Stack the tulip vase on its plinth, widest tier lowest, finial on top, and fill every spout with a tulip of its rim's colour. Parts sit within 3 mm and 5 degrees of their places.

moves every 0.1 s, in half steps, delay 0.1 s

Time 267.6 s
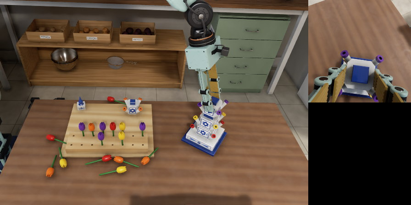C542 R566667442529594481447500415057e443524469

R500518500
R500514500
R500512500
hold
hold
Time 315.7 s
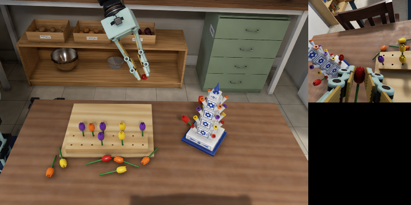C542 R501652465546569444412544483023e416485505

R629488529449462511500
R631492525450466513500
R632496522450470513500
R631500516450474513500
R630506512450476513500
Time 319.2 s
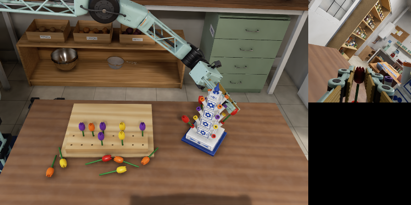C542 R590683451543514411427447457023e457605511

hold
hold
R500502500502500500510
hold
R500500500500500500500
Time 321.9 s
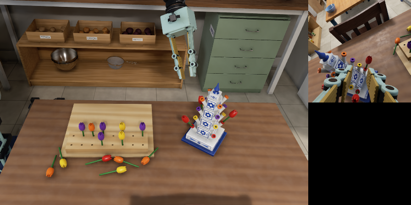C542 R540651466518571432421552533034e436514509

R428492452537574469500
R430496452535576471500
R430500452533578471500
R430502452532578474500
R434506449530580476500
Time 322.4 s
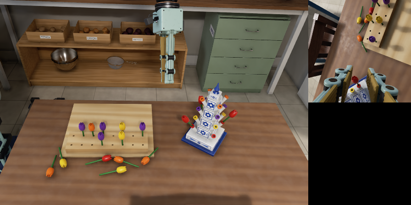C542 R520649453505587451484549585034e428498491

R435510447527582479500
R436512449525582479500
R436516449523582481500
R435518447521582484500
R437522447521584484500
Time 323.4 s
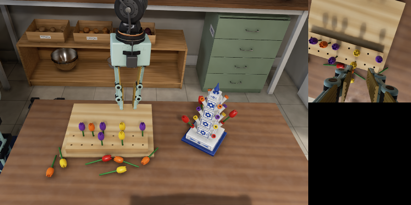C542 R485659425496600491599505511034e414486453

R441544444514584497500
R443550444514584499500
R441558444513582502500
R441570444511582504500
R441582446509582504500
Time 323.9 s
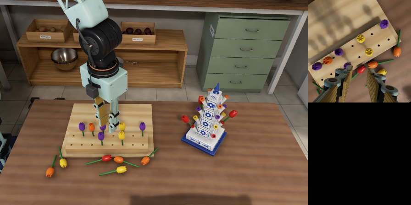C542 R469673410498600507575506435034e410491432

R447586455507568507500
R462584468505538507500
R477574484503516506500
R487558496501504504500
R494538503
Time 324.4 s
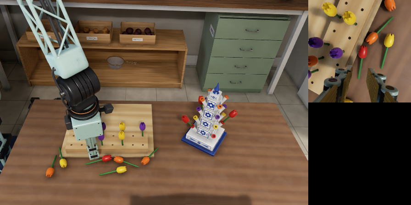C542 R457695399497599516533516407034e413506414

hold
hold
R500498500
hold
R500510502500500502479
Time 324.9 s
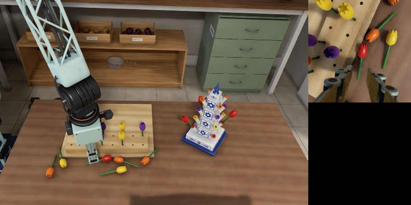C542 R456700400497599515533516407034e416510413

R499528504
R499540504498502502500
R499538504
R499532504
R499526504
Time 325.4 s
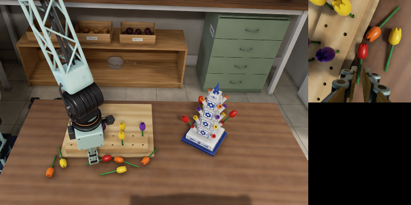C542 R456707401495599515532516407013e419516412

R499516504
R498508502
R500502500500500500500
R500500500
hold
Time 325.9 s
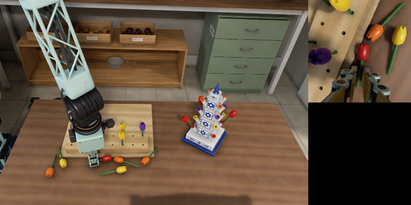C542 R455712401495599515532516407012e421519412

R500500500500500500488
hold
R500500500
hold
hold
hold
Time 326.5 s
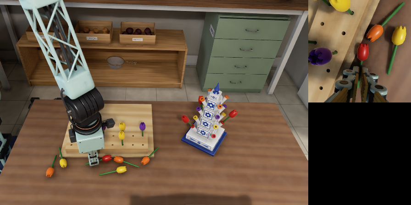C542 R455711401495599515532516407004e421519412

hold
hold
R500470500
R502436502498500498500
R508402509497498494500
R517386515497496493500
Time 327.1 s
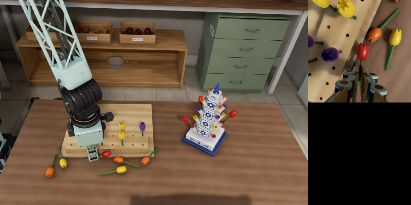C542 R456702402497599514532514406004e418513414

R524376522495494493500
R532376529494492491500
R540382539494488489500
R546386548494482489500
R554400563492474489500
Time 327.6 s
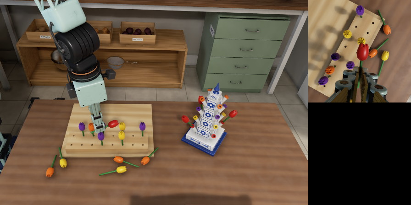C542 R464669410507600507541503409004e405486430

R563416574492468489500
R569454587491462494500
R570492593491460496500
R566542592494460499500
R555574585496462503500
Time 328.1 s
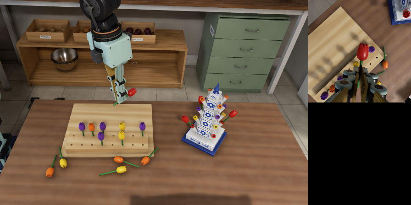C542 R481656432511599500569493428004e403476451

R544600573497466505500
R536614562499470504500
R528622550499474504500
R519622539499478504500
R511612528501484504500
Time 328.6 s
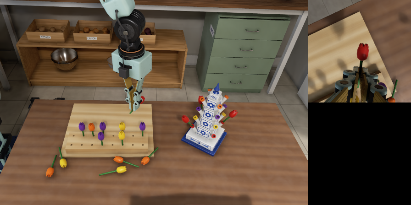C542 R492684449503600500587497451004e425497461

R505596517500492502500
R501572508500496502500
R500550502
R500526500
hold
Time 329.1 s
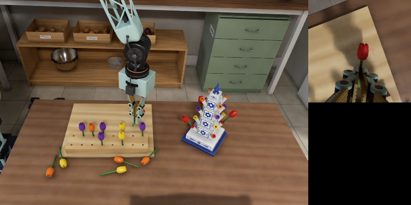C542 R493705453500600500590500457004e438517462

hold
hold
R500512500
R500520500
R500520500
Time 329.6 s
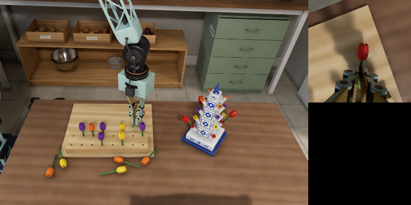C542 R493707453500600500590500457004e438517462

R500514500
R500508500
hold
hold
R500502500500500500528
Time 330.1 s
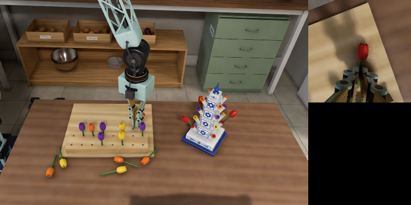C542 R493709453500600500590500457004e439520462

hold
hold
hold
R500498500
hold
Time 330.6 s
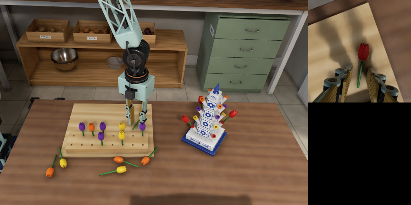C542 R493710453500600500590500457034e440520462

hold
hold
R500478500
R500456502500500502500
R502452510494500511500
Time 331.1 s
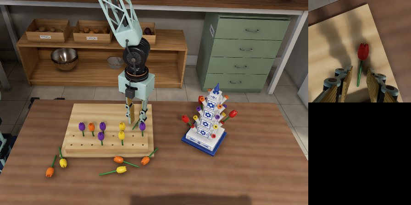C542 R493706453500600500590500457034e439519462

R508464519484498523500
R513472526467498533500
R513472528454498535500
R516474530441496531500
R516478530429496525500
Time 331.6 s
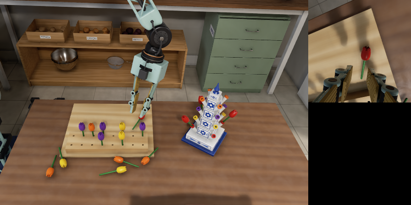C542 R495696459477594476589511456034e442521478

R518482529432496517500
R517492525441494509500
R509510515462496505500
R504528509482496501500
R500524500
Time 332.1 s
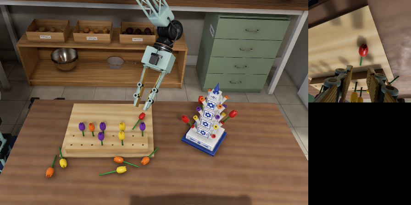C542 R499695465469572438590501456034e449542506

R498510500
hold
R500500500500500500500
R500502500
R502516500
R504534499500502500500
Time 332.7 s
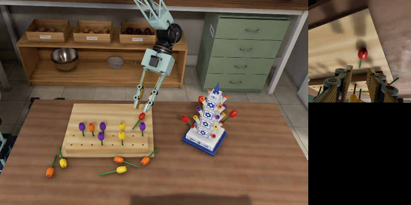C542 R498697465469571437590500456034e450546508

R502542498
R502538498
R500530500
R500524502
R500512500
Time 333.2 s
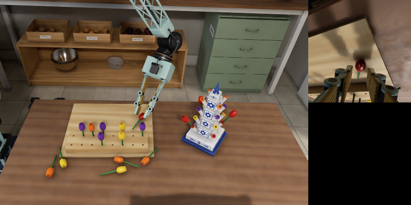C542 R499706465468571437589501455034e453555508

R500504500
hold
hold
R500498500500500500483
hold
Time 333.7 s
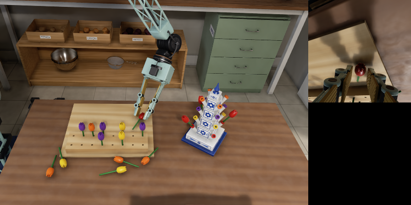C542 R499708465469571437590500456034e453556508

hold
hold
hold
R500500500500500500493
R500500500500500500504
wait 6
R504468497502502498500
R507432495504506497500
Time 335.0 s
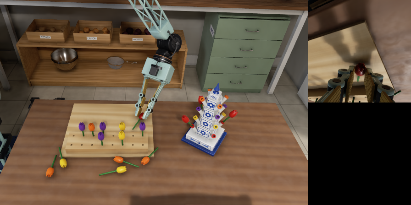C542 R499708465468571437590500456023e453555508

R519404484515518493500
R533400469526530489500
R545400457538540487500
R556404451543544482500
R565412443549544479500
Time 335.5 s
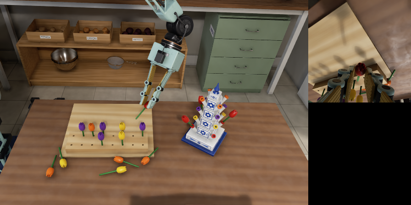C542 R506684459465583455580501440023e448535492

R568420439552542476500
R575432433556540473500
R581440430558538471500
R586452427559536467500
R590462424558536463500
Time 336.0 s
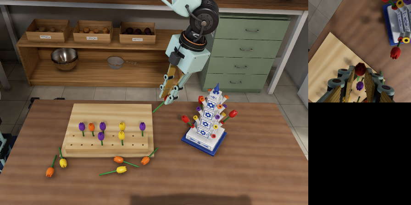C542 R525663443477597509554520418023e442526456

R595478419556534461500
R597492419555530459500
R597510419551528456500
R595526421547528455500
R585540431541526458500
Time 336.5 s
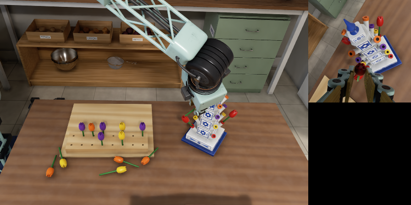C542 R550657422514583554542544421023e438545422

R577550441533522461500
R561558456525518469500
R546564473516514477500
R527560493507510484500
R510546508
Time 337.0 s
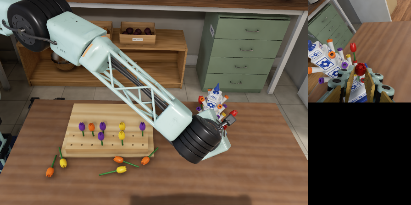C542 R568671408542560569543553427023e437579405

R500528512500504498500
hold
hold
hold
hold
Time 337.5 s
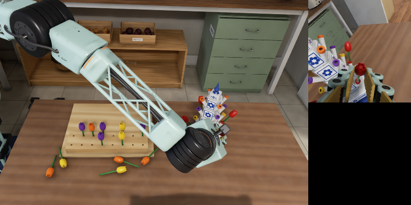C542 R569677410546557568543553427023e437580405

R501506504
R501510506
R500516510
R498520513
R497526515
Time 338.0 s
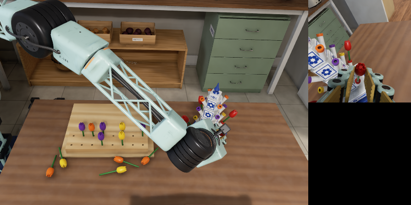C542 R570679411545557568543553427023e438581406

R497528515
R498520511
R499512506
hold
hold
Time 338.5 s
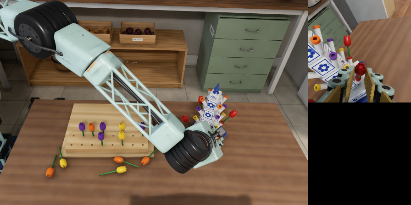C542 R569685414545557568543553427023e439582407

hold
R500500500500500500510
hold
hold
hold
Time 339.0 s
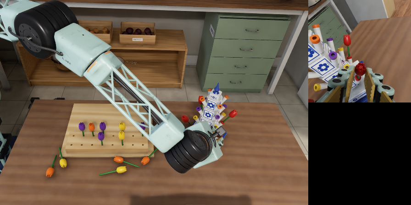C542 R569685414546557568543553427024e439582407

hold
hold
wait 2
R485486483500500502500
R465474466497498507500
R433476459490494520500
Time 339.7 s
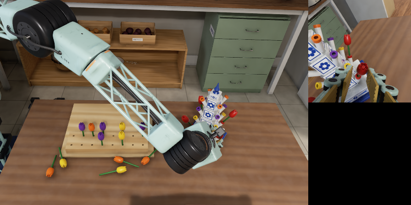C542 R567684412545558568543553427034e438581406

R410494464479486539500
R395508473471482550500
R388516478464482558500
R389520482456482561500
R391524484451482564500
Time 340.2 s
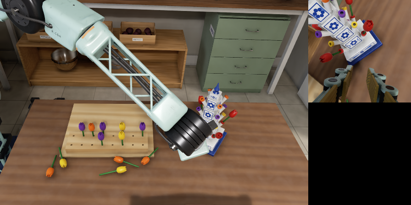C542 R540684404512582555531550419034e436565407

R394524485445484565500
R392526486441484566500
R389528484437484565500
R385532483434484563500
R394534485441484556500
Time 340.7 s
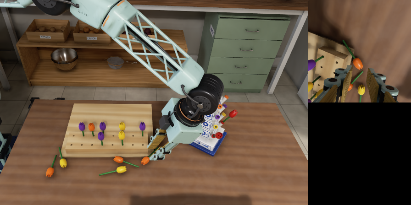C542 R510692399460591510521519404034e444561426

R414536487457488545500
R437536489475492531500
R455534490
R475524495495498507500
R491510498497498505500
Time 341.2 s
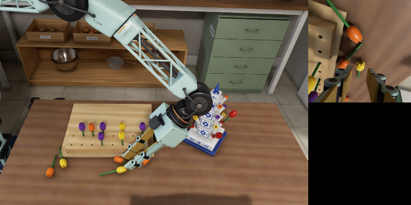C542 R491701396437577485524501403034e450570437

hold
hold
hold
R489516496
R479530494
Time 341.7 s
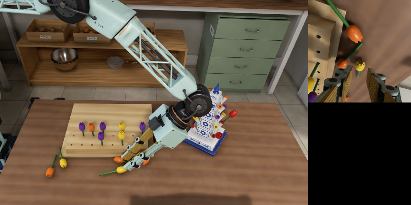C542 R490702396436575484525500403034e451572438

R475534495
R477528496
R483520495
R487514496
R494508499
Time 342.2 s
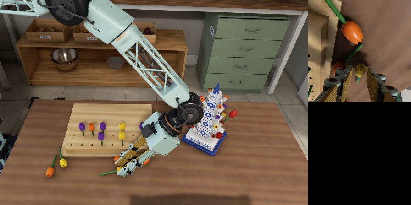C542 R484710394436575484525500403034e450573436

hold
hold
hold
R500500500500500500483
hold
hold
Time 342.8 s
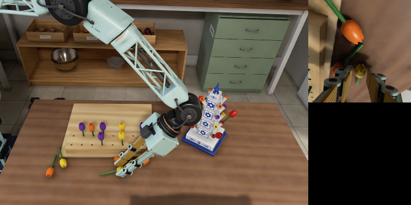C542 R484710394436575484525500403034e450572436

hold
hold
hold
hold
R500500500500500500504
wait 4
R500464500
R505430503502498500500
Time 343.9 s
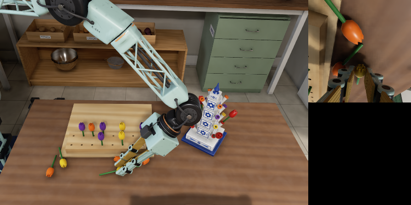C542 R483710394436575484525500403023e450573436

R520408519509492494500
R535406534517484493500
R550404550525476491500
R560408560530472488500
R567418567534468488500
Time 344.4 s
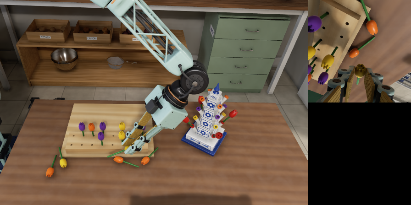C542 R492685403445582485541511409023e447550441

R572426570536464485500
R577434575536460483500
R582440578535458481500
R584450582535456479500
R587456584535454479500
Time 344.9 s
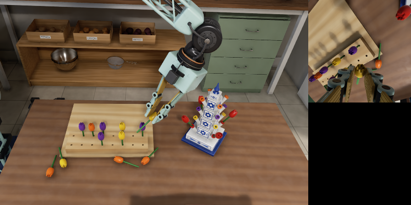C542 R513666423461592494574527438023e444534451

R587462586532452478500
R589472587530452476500
R591478587528452474500
R593484586525452473500
R595494586524454473500
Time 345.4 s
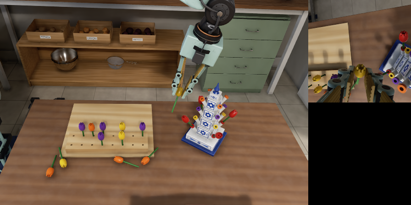C542 R537657447479598506597521487023e445533460

R595502584522458474500
R587514571516464475500
R571522552512474477500
R549528525507488484500
R529532503504498491500
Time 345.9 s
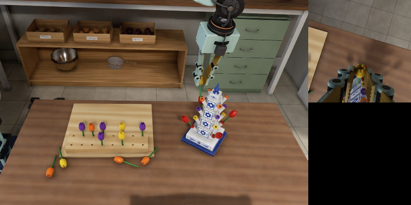C542 R559659466494599514598503522023e450544467

R513522495
hold
hold
hold
R504506499
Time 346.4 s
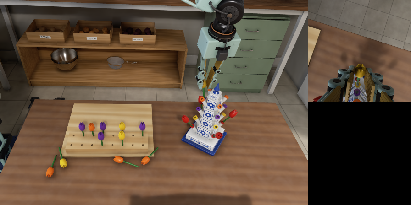C542 R562662465497599515598500522023e451548466

R506512497
R504518491
R504522487
R503526483
R505528483
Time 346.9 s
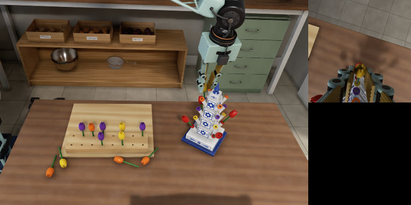C542 R563666463496599515598500522023e452552465

R504520487
R501510494
R500504498
hold
hold
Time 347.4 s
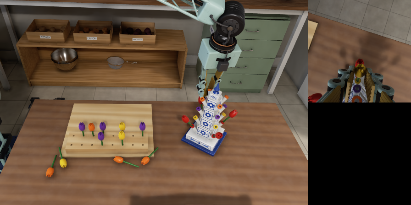C542 R563670461497599515598500522023e453556464

hold
R500500500500500500510
hold
hold
hold
hold
